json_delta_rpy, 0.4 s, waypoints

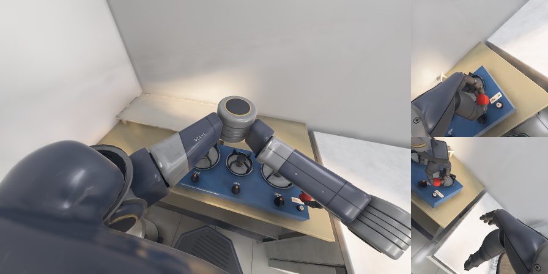R 318 -451 224, 0 0 -100, 94 34 0, 96, tips 15 -12 123, 21 106 124, 4 106 125, -13 107 122, -28 104 102. L 375 -192 147, 0 1 -100, -99 -13 0, 21, tips 15 -28 124, 24 -63 125, 7 -65 125, -10 -43 56, -22 -42 51. Base. Head 28 50. Camera 100 33 610, 57 30 -77, 47 -88 0

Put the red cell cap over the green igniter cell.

{"right": {"position": {"x": 0.4, "y": 0.7, "z": 0.6}, "rotation": {"roll": -0.1, "pitch": 0.0, "yaw": 0.0}}, "left": {"position": {"x": -6.0, "y": -18.9, "z": -28.5}, "rotation": {"roll": -0.3, "pitch": -0.1, "yaw": -0.1}, "grip": 0.06, "thumb": {"thumb_x": 1.4, "thumb_y": -14.2, "thumb_z": -3.9}, "index": {"index_x": -1.2, "index_y": 6.3, "index_z": -1.9}, "middle": {"middle_x": -0.3, "middle_y": 7.2, "middle_z": -2.9}, "ring": {"ring_x": -0.1, "ring_y": -0.2, "ring_z": -0.1}, "little": {"little_x": 0.6, "little_y": 0.8, "little_z": 0.6}}, "head": {"pan": -0.2, "tilt": 0.0}}
